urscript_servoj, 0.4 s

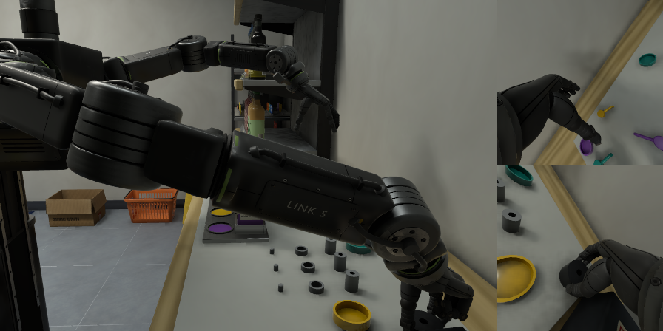R joints 80 48 -101 48 119 -39 -36, 659 -400 898, 0 0 -100, 92 39 0, 42, tips 13 12 105, 20 67 105, 5 67 105, -8 34 53, -17 33 48. L joints 110 31 -112 76 96 -48 23, 662 130 1092, 1 0 -100, -92 40 0, 81, tips 13 10 103, 18 -89 104, 3 -90 105, -11 -90 102, -24 -88 86. Torso joints 747. Base. Camera 379 -780 1217, 11 96 -24, 99 -11 0
servoj([1.3995, 0.8348, -1.7612, 0.8396, 2.0831, -0.6838, -0.6288]) # right
rq_move(123) # right
set_thumb([0.013, 0.012, 0.105]) # right
set_index([0.020, 0.067, 0.105]) # right
set_middle([0.005, 0.067, 0.105]) # right
set_ring([-0.008, 0.034, 0.053]) # right
set_little([-0.017, 0.033, 0.048]) # right
servoj([1.9242, 0.5466, -1.9578, 1.3262, 1.6676, -0.8433, 0.3983]) # left
rq_move(0) # left
set_thumb([0.013, 0.010, 0.103]) # left
set_index([0.018, -0.089, 0.104]) # left
set_middle([0.003, -0.090, 0.105]) # left
set_ring([-0.011, -0.090, 0.102]) # left
set_little([-0.024, -0.088, 0.086]) # left
set_torso([0.747])
set_base([0.000, 0.000, 0.0000])

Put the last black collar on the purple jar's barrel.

servoj([1.5370, 0.9056, -1.8637, 1.0427, 2.0616, -0.6995, -0.5748]) # right
rq_move(170) # right
set_thumb([0.013, 0.023, 0.103]) # right
set_index([0.019, 0.060, 0.105]) # right
set_middle([0.005, 0.061, 0.104]) # right
set_ring([-0.008, 0.034, 0.050]) # right
set_little([-0.017, 0.033, 0.045]) # right
servoj([1.9267, 0.5475, -1.9568, 1.3273, 1.6688, -0.8456, 0.3980]) # left
set_torso([0.746])
set_base([0.000, 0.000, -0.0004])
